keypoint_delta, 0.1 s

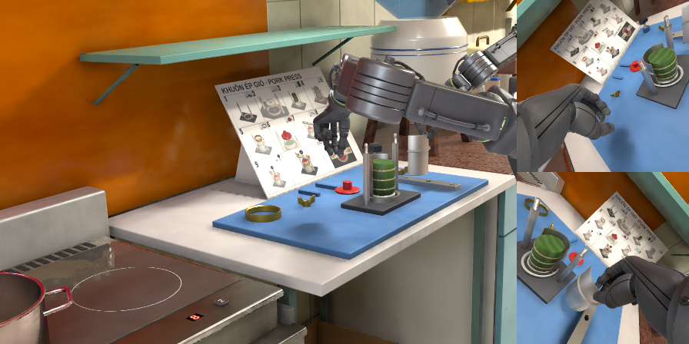R 402 367 1758, -11 99 7, -82 -13 56, 1, tips 13 32 104, 20 45 105, 5 45 105, -8 34 49, -18 34 44. L 154 346 1529, 0 100 0, 43 0 -90, 13, tips 13 -26 105, 20 -52 106, 5 -52 105, -8 -34 55, -18 -33 50. Base. Camera 533, -1 24 97, 100 5 0

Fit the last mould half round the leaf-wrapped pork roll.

R495492439494499503502500499t500506498i499497499m500496499r500501499l500501499 L500500500497500504501500496t500500500i500500500m500500500r500500499l500500500 B500500500
